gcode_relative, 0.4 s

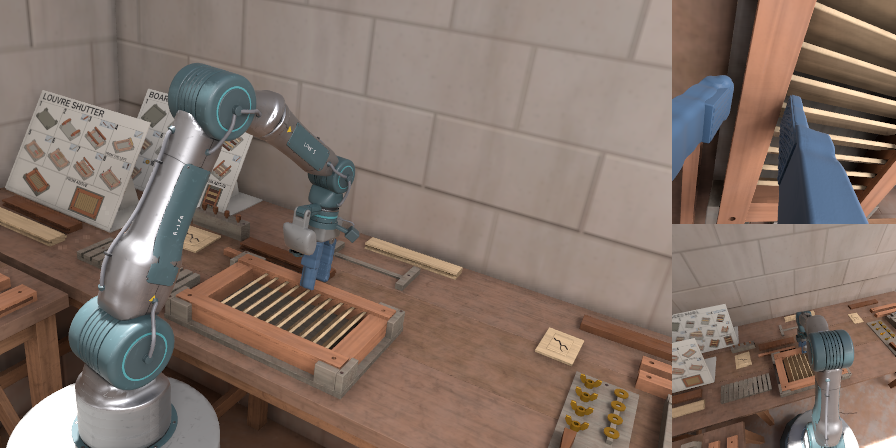R 433 -226 65, -17 7 -98, -93 33 18, 44. Base. Camera -753 -432 761, 90 12 -42, 18 -98 10

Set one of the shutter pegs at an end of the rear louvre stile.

G91 G1 X43.7 Y41.2 Z38.6 A-0.9 B-1.3 C0.0 S23.8
